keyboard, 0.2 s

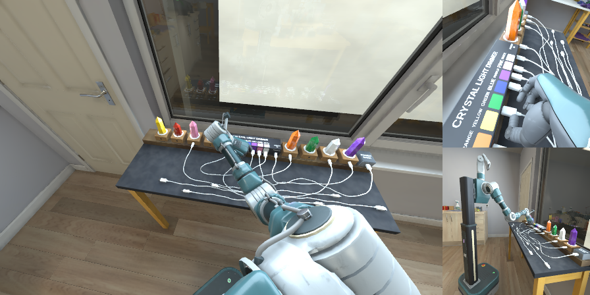R 100 622 539, 11 92 38, 95 1 -31, 13, tips 17 27 106, 17 67 108, 7 43 74, -10 41 65, -22 39 59. Base. Head -35 48. Camera 694, 0 75 67, 100 0 0

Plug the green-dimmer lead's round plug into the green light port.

> d6 r13 s11 k1 q2 l1 x9 thumb 1 5 -1 index 1 -3 -1 little 1 0 -1
